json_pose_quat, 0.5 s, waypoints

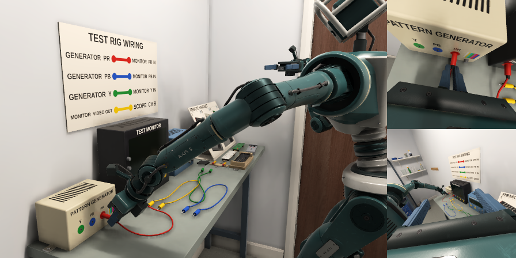R 378 -170 467, 28 96 -7, 96 -28 0, 110. L 457 670 36, 60 16 -78, 26 -97 0, 8. Base. Camera -153 1065 427, 63 -75 -19, -77 -64 1
{"right": {"position": [0.378, -0.170, 0.467], "rotation": [0.409, -0.583, -0.441, -0.546], "gripper": 0.110}, "left": {"position": [0.457, 0.670, 0.036], "rotation": [0.042, -0.935, -0.124, -0.329], "gripper": 0.008}, "base": [0.000, 0.000, 0.000]}

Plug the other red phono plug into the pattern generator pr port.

{"right": {"position": [0.380, -0.169, 0.466], "rotation": [0.410, -0.584, -0.440, -0.545]}, "left": {"position": [0.479, 0.675, 0.038], "rotation": [0.044, -0.930, -0.127, -0.341]}, "base": [0.000, 0.000, -0.001]}
